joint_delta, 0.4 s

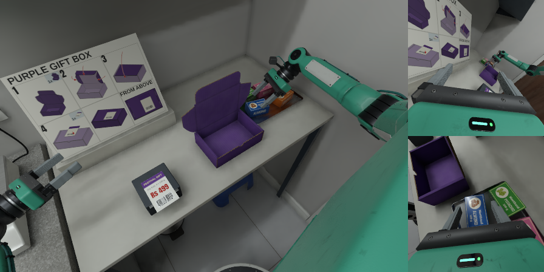R joints 11 49 3 61 91 -83 87, 536 -585 971, 30 62 -72, 90 -44 -1, 72. L joints 24 20 -16 81 -74 65 -55, 657 113 1124, 25 -97 -7, -89 -26 38, 110. Torso joints 874. Base. Camera 170 35 1616, 47 -39 -79, -68 -73 -4

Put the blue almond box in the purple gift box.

R509477489462488517467496 B500500500
